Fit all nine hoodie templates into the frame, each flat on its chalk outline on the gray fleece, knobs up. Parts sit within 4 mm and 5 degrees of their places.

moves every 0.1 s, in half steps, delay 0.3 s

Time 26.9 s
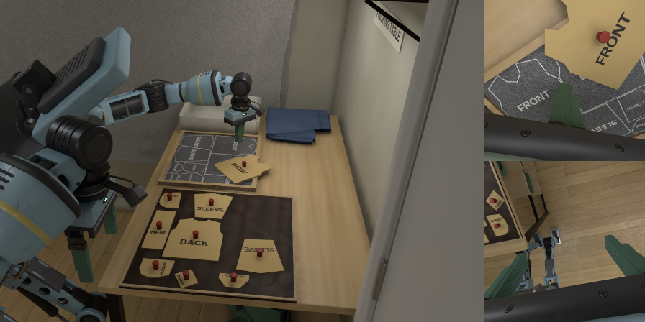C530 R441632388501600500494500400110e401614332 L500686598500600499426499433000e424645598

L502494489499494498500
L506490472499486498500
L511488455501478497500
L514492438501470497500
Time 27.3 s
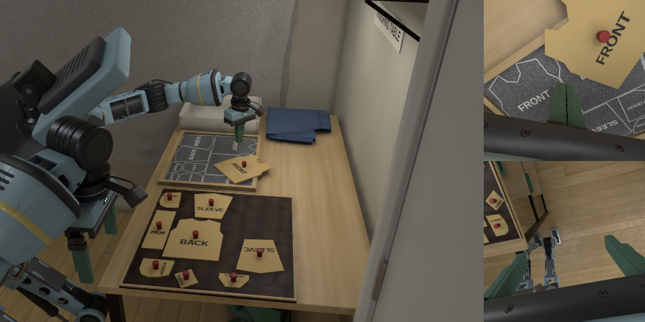C530 R441632388501600500494500400110e401614332 L500686598500600499426500432014e424645598

L516500430501464497500
L514512434501466497500
L511518447498472497500
L509518466498482497500
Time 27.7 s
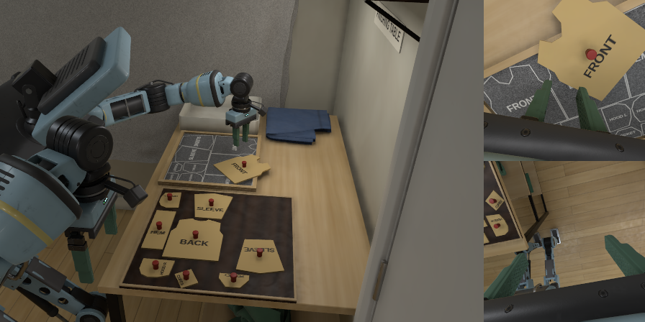C530 R441632388501600500494500400110e401614332 L502684587502600499440501420036e427646596

L505512482499492498500
hold
L499502498
hold
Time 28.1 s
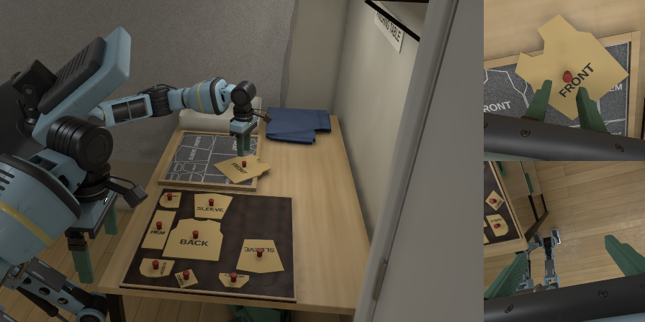C530 R441632388501600500494500400110e401614332 L504687578505600500455502411036e429648594

hold
L500504500
L503510501
L503522501
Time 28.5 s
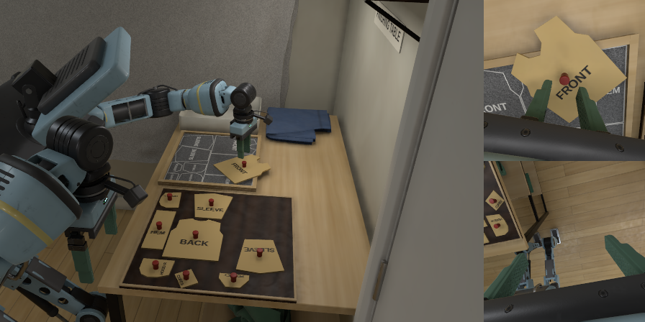C530 R441632388501600500494500400110e401614332 L504687577505600499455502411036e429648594

L502534499501500497500
L502540499
L503538501e498506501
L503528501
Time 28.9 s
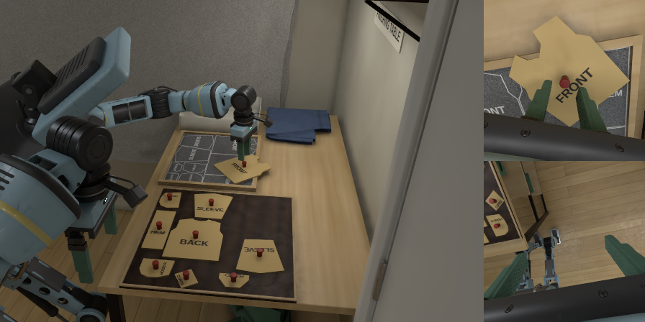C530 R441632388501600500494500400110e401614332 L505692577505600499455502411036e428650595

L501516502500498500464
L500506500
hold
hold
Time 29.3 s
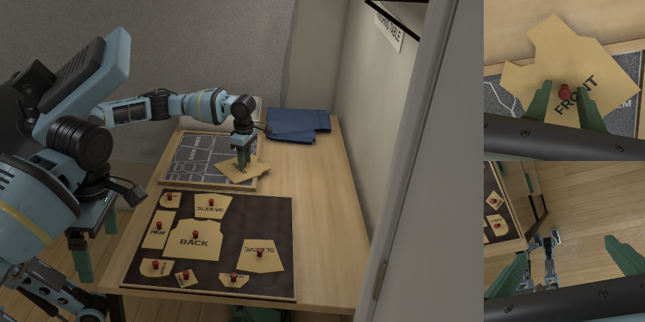C530 R441632388501600500494500400110e401614332 L505698577506600500456502410029e428651595

hold
L500496500
L500488500499502503500
L498472504
L498458511501504502500
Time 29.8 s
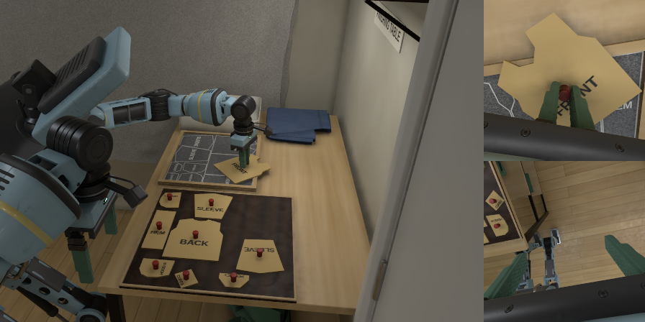C530 R441632388501600500494500400110e401614332 L505698577506600500456502410016e428651595

L494450530501514502500
L487450554501524502500
L482460581499534503500
L477478599499542503500
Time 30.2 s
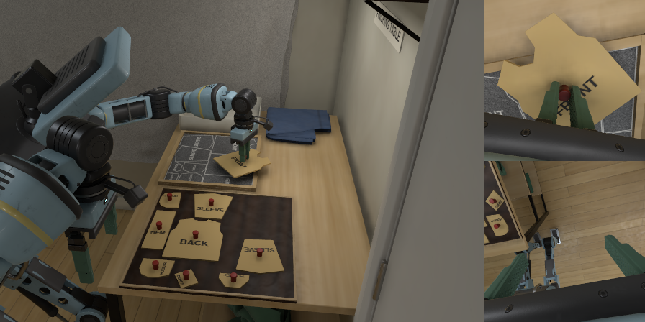C530 R441632388501600500494500400110e401614332 L505690580504600500451502413016e428648595

L476492609501546502500
L477504611501546502500
L478518601501544502500
L480534587502538499500
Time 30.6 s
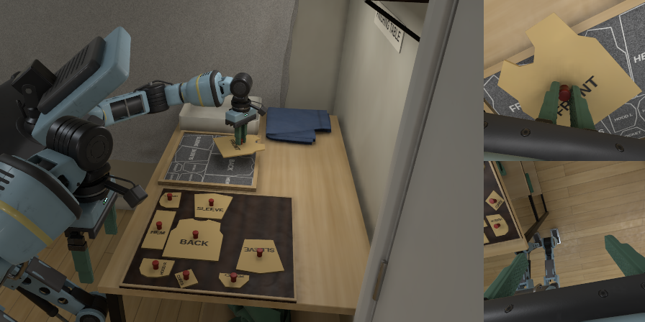C530 R441632388501600500494500400110e401614332 L500685600502600499428501430016e424645599

L486544562503528501500
L494542538503516501500
L498530516503508501500
L499516506
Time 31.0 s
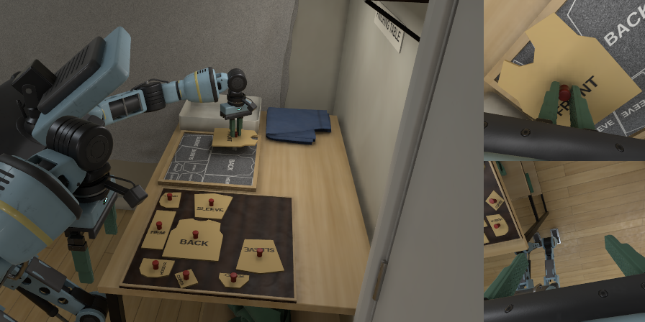C530 R441632388501600500494500400110e401614332 L495691619501600499412501452016e421646600

L500506500e501496502
Le498496501
hold
hold
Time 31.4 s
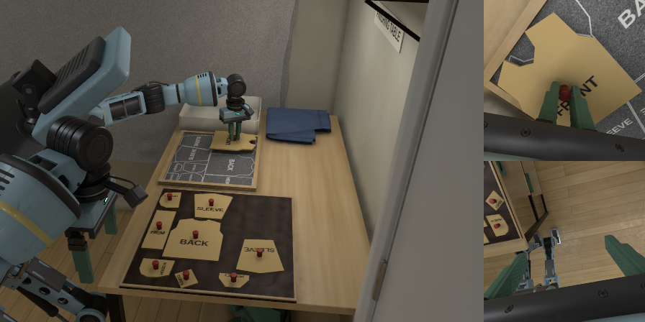C530 R441632388501600500494500400110e401614332 L495695621501600500410501456016e421647600

L501506497
L502514496
L502516496
L502514499
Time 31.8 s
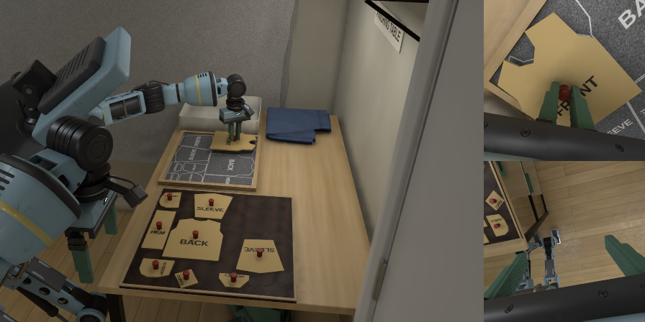C530 R441632388501600500494500400110e401614332 L495696621501600500410501455016e421647600

L501508502
L502504503
L504504502
L501504502
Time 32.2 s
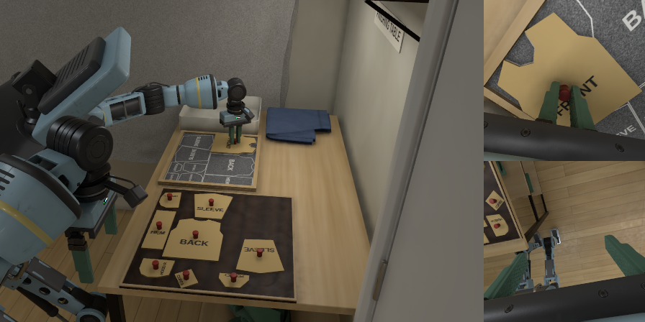C530 R441632388501600500494500400110e401614332 L495699620501600500410501455016e421648600

hold
hold
hold
hold
hold
